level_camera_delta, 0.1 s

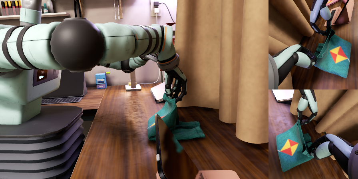R 110 185 694, -22 98 4, 87 17 47, 0, tips 15 37 102, 18 48 105, 3 47 104. L 122 186 817, -22 98 -1, -79 -17 59, 0, tips 13 -41 102, 18 -47 105, 3 -43 104. Base. Camera 1074, -1 21 98, 100 6 0

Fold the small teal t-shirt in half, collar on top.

R513512499501500504500t503524486i498479490m501490495 L512512499499500504500t504476485i499521489m501508496 B500500500
